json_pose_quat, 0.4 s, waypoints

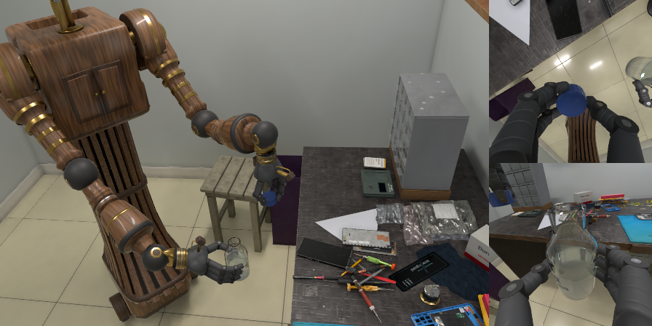R 705 105 76, 43 85 -29, 89 -46 -3, 63, tips 0 -36 145, 23 43 146, 0 45 146, -23 45 146. L 640 299 174, 0 1 -100, 17 -99 -1, 40, tips 0 31 145, 23 -11 146, 0 -26 147, -23 -17 147. Camera 1425 -278 1014, -69 43 -59, 59 81 -9
{"right": {"position": [0.705, 0.105, 0.076], "rotation": [0.319, -0.692, -0.408, -0.502], "gripper": 0.063, "thumb": [0.000, -0.036, 0.145], "index": [0.023, 0.043, 0.146], "middle": [0.000, 0.045, 0.146], "ring": [-0.023, 0.045, 0.146]}, "left": {"position": [0.640, 0.299, 0.174], "rotation": [0.007, -0.996, -0.085, 0.001], "gripper": 0.040, "thumb": [0.000, 0.031, 0.145], "index": [0.023, -0.011, 0.146], "middle": [0.000, -0.026, 0.147], "ring": [-0.023, -0.017, 0.147]}}

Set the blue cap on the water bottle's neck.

{"right": {"position": [0.705, 0.105, 0.077], "rotation": [0.320, -0.691, -0.408, -0.503], "gripper": 0.048, "thumb": [0.000, -0.007, 0.136], "index": [0.023, 0.026, 0.144], "middle": [0.000, 0.029, 0.145], "ring": [-0.023, 0.027, 0.145]}, "left": {"position": [0.666, 0.233, 0.193], "rotation": [0.008, -0.954, -0.299, 0.002], "gripper": 0.025, "thumb": [0.000, 0.003, 0.135], "index": [0.023, 0.002, 0.140], "middle": [0.000, -0.011, 0.142], "ring": [-0.023, -0.002, 0.141]}}
